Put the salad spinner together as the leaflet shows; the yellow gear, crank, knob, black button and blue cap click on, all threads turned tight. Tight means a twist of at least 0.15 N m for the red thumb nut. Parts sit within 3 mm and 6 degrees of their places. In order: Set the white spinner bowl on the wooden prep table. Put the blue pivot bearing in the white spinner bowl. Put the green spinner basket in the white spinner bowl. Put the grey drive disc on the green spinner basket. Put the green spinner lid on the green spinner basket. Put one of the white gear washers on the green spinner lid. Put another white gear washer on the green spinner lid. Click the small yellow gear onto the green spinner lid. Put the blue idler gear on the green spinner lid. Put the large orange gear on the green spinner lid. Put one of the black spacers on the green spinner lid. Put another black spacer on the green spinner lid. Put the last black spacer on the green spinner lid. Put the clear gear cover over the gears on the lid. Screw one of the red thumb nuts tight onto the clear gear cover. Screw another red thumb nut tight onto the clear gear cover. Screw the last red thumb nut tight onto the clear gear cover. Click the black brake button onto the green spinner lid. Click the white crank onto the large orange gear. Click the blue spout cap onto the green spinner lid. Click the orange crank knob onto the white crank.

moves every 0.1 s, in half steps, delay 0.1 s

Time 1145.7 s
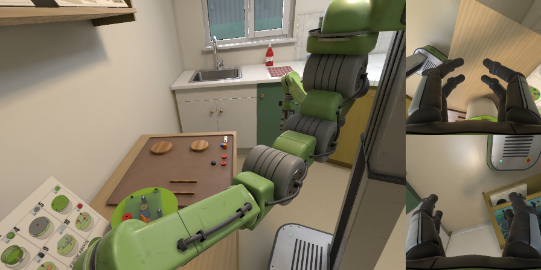C529 R606648533500600500453500412126t518426647i518574647m482574647r482426647e624612464 L474611283500600500402500479034t518525647i518475647m482475647r482524647e527567335

L495474524
L489470549500498503500
Re500502500 L482476576500496500500m500499500e502488546
Re500504500 L476482606500494500500e504484562
L473488626500492500500
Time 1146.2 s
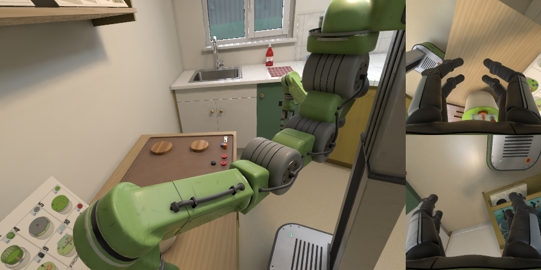C529 R606647533500600500453500412126t518426647i518574647m482574647r482426647e624612464 L470606294500600500403500477036t518526647i518474647m482474647r482526647e527566341

L476496636501490498500
L479500632501490498500
L483504630503490500500
L489508632503490500500
L492510635501490498500
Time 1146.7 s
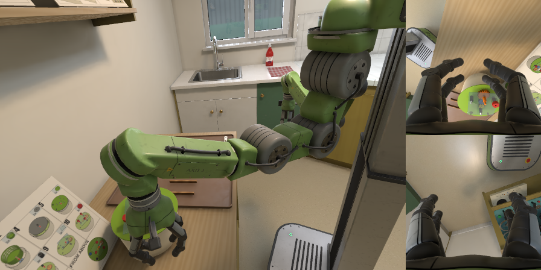C529 R606648533500600500453500412126t518426647i518574647m482574647r482426647e624612464 L464606328499600499405499469036t518526647i518474647m482474647r482526647e529569359

L495512637501490498500
L501512636503490500500
L506514635503490500500
L510516633501490498500
L513518633501490498500
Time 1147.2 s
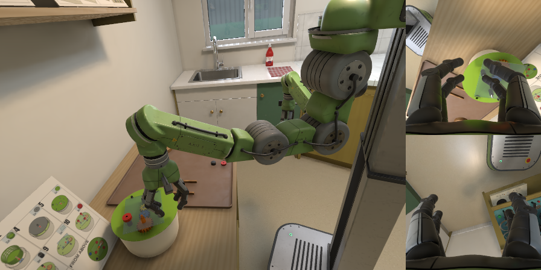C529 R606648533500600500453500412126t518426647i518574647m482574647r482426647e624612464 L463609363499600499408499460036t518526647i518474647m482474647r482526647e533575375

L517518633503492500500
L523520632503492500500
L528522629501490498500
L532524627501490498500
L536524625502490501500
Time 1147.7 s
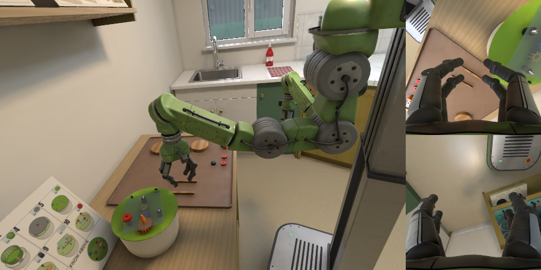C529 R606648533500600500453500412126t518426647i518574647m482574647r482426647e624612464 L467615397500600499412500452036t518526647i518474647m482474647r482526647e538579388

L540526625502490501500
L546526622503490500500
L548528621501490498500
L552528619501492498500
L555530616503492500500
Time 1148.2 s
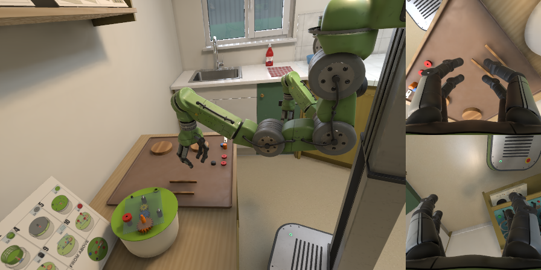C529 R606648533500600500453500412126t518426647i518574647m482574647r482426647e624612464 L478622429500600499417499445036t518526647i518474647m482474647r482526647e543586399

L559532614503490500500
L561534610503490500500
L565536608503490500500
L566540604503492500500
L563540594502494501500
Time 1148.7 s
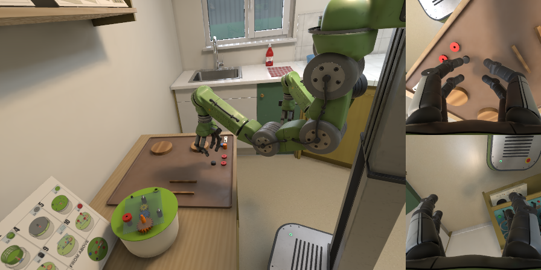C529 R606648534500600500453500412126t518426647i518574647m482574647r482426647e624612464 L493631459500600499422500438036t518526647i518474647m482474647r482526647e546595410

L554540579
L544538559
L531536539
L516528522503500500500
L507520507
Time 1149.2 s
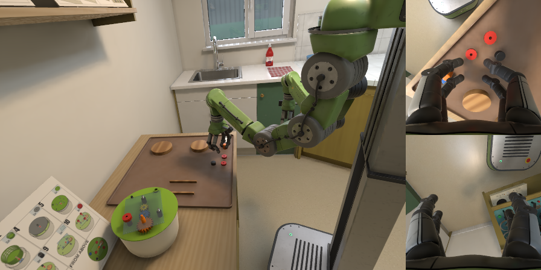C529 R606648534500600500453500412126t518426647i518574647m482574647r482426647e624612464 L505642476500600499423499436036t518526647i518474647m482474647r482526647e550602418

hold
L502502497
hold
L501500498
hold
hold
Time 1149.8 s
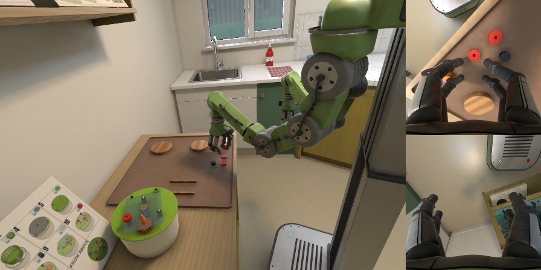C529 R606648534500600500453500412126t518426647i518574647m482574647r482426647e624612464 L505644477500600500423500436036t518526647i518474647m482474647r482526647e550603418

hold
hold
hold
L499498494
L500500493
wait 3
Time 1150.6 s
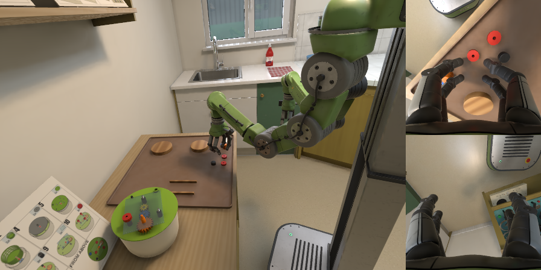C529 R606648534500600500453500412126t518426647i518574647m482574647r482426647e624612464 L505644476500600500423500436036t518526647i518474647m482474647r482526647e550604418

L502508497500506500500e498514503
L505518496500512500500e500520500
L507528497500514500500e504518495
L504528498502512501500e505510494
L504524498e505506494
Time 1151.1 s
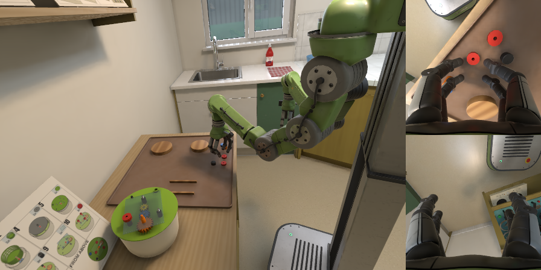C529 R606648534500600500453500412126t518426647i518574647m482574647r482426647e624613464 L506648476500600500418500442036t518526647i518474647m482474647r482526647e551606418

L502516497500502500500
hold
hold
hold
Lt500495500i500506500m500505500r500494500
hold
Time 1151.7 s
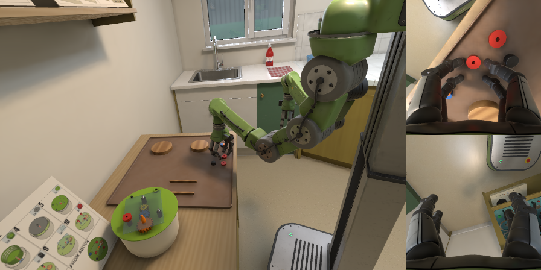C529 R606648534500600500453500412126t518426647i518574647m482574647r482426647e624613464 L506651476500600500417500444035t518526647i518474647m482474647r482526647e551607417

Lt500495500m500505500r500494500
Lt500495500i500506500m500505500r500494500
Lt500495500i500506500m500505500r500494500
Lt500500499i500501500m500505500r500494500
Lt500501499m500505500r500494500
